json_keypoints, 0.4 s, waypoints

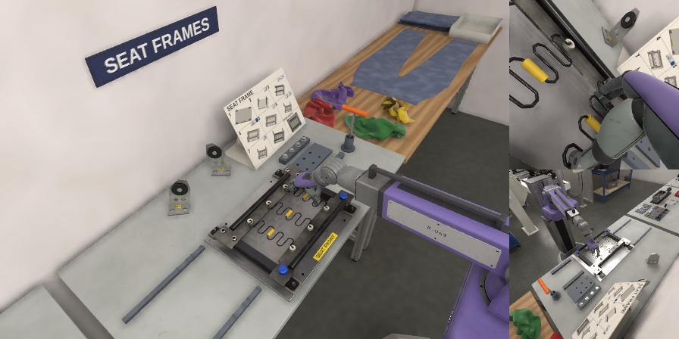R 680 -111 75, -2 -17 -99, 100 -1 -2, 85, tips 15 -1 122, 21 99 120, 4 98 123, -8 31 78, -18 32 70. Base. Camera 271 643 999, 48 -56 -68, -79 -62 -4
{"arm": {"points": [682.4, -91.3, 193.5, 627.8, -110.6, 76.0, 732.7, -112.1, 74.3], "thumb": [15.4, -1.3, 121.8], "index": [21.2, 98.9, 119.6], "middle": [3.9, 98.2, 122.7], "ring": [-8.3, 31.1, 78.1], "little": [-18.3, 32.1, 70.3]}, "base": [0.0, 0.0, 0.000]}

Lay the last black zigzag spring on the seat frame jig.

{"arm": {"points": [682.4, -91.3, 193.5, 628.4, -110.6, 76.0, 732.0, -112.1, 74.3], "thumb": [13.7, 0.0, 122.0], "index": [21.2, 98.0, 119.6], "middle": [3.9, 100.3, 122.6], "ring": [-8.3, 31.0, 77.8], "little": [-18.1, 32.2, 70.6]}, "base": [-0.2, 0.0, 0.000]}
